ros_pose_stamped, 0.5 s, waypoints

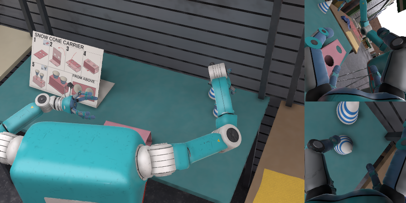R 603 -480 157, 43 -14 -89, -32 -95 -1, 75, tips 0 -44 123, 96 0 109, 0 44 123, -92 0 112. L 400 84 213, 1 -100 1, 25 1 97, 104, tips 0 59 123, 58 0 123, 0 -58 123, -58 0 123. Base. Camera -785 -452 1536, 67 15 -72, 15 -99 -7
right_pose: {position: {x: 0.6029, y: -0.4796, z: 0.1567}, orientation: {x: 0.959, y: -0.160, z: 0.231, w: 0.032}}
right_gripper: {position: 0.0749}
right_thumb: {thumb_x: 0.0000, thumb_y: -0.0442, thumb_z: 0.1234}
right_index: {index_x: 0.0959, index_y: 0.0000, index_z: 0.1085}
right_middle: {middle_x: 0.0000, middle_y: 0.0440, middle_z: 0.1231}
right_ring: {ring_x: -0.0921, ring_y: 0.0000, ring_z: 0.1122}
left_pose: {position: {x: 0.3999, y: 0.0844, z: 0.2129}, orientation: {x: 0.699, y: 0.091, z: -0.087, w: 0.704}}
left_gripper: {position: 0.1037}
left_thumb: {thumb_x: 0.0000, thumb_y: 0.0586, thumb_z: 0.1230}
left_index: {index_x: 0.0583, index_y: 0.0000, index_z: 0.1230}
left_middle: {middle_x: 0.0000, middle_y: -0.0584, middle_z: 0.1229}
left_ring: {ring_x: -0.0584, ring_y: 0.0000, ring_z: 0.1229}
base: {forward: 0.0000, left: 0.0000, turn_left: 0.000}

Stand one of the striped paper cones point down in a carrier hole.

right_pose: {position: {x: 0.6037, y: -0.4791, z: 0.0869}, orientation: {x: 0.959, y: -0.160, z: 0.231, w: 0.033}}
right_gripper: {position: 0.0605}
right_thumb: {thumb_x: 0.0000, thumb_y: -0.0362, thumb_z: 0.1234}
right_index: {index_x: 0.0966, index_y: 0.0000, index_z: 0.1084}
right_middle: {middle_x: 0.0000, middle_y: 0.0365, middle_z: 0.1231}
right_ring: {ring_x: -0.0960, ring_y: 0.0000, ring_z: 0.1082}
left_pose: {position: {x: 0.4000, y: 0.0845, z: 0.2128}, orientation: {x: 0.699, y: 0.091, z: -0.087, w: 0.704}}
left_gripper: {position: 0.1038}
left_thumb: {thumb_x: 0.0000, thumb_y: 0.0580, thumb_z: 0.1231}
left_index: {index_x: 0.0587, index_y: 0.0000, index_z: 0.1229}
left_middle: {middle_x: 0.0000, middle_y: -0.0588, middle_z: 0.1229}
left_ring: {ring_x: -0.0587, ring_y: 0.0000, ring_z: 0.1229}
